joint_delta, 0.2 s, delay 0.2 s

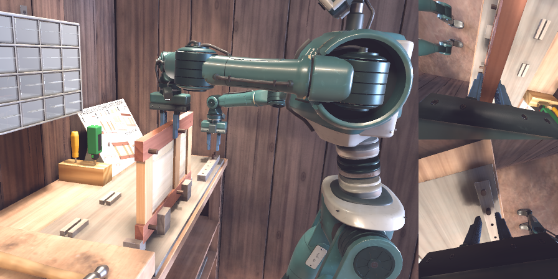R joints 45 58 -43 46 69 -80 -109, 453 -603 858, -1 0 -100, -100 2 1, 30. L joints 91 -3 -91 64 91 -90 -24, 495 -73 1035, 0 0 -100, 100 -2 0, 24. Torso joints 465. Base. Camera 191 906 1279, 18 -95 -24, -98 -20 5

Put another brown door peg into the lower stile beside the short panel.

R495467500438497536462500 L500500499501499501501476 B500500500
